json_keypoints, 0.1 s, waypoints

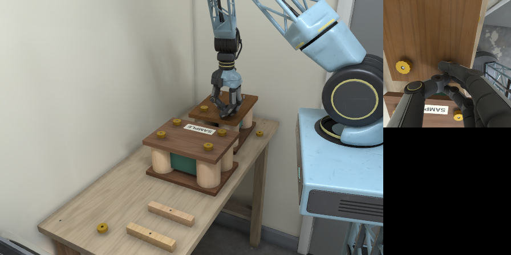R 424 -442 178, 0 1 -100, -98 22 0, 1, tips 0 -4 170, 30 -11 170, 0 20 177, -30 -4 173. Base. Camera 245 782 754, 22 -86 -47, -97 -24 -3
{"arm": {"points": [424.2, -442.7, 298.1, 434.6, -444.2, 178.1, 414.2, -439.6, 178.1], "thumb": [0.0, -3.7, 169.6], "index": [30.3, -11.1, 170.0], "middle": [0.0, 20.5, 177.5], "ring": [-30.3, -4.5, 173.3]}, "base": [0.0, 0.0, 0.000]}

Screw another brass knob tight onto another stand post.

{"arm": {"points": [419.9, -446.8, 303.4, 463.0, -455.9, 183.5, 377.7, -436.7, 183.2], "thumb": [0.0, -45.1, 176.2], "index": [30.3, 45.8, 178.2], "middle": [0.0, 44.4, 178.0], "ring": [-30.3, 40.8, 178.6]}, "base": [0.7, 0.0, 0.000]}
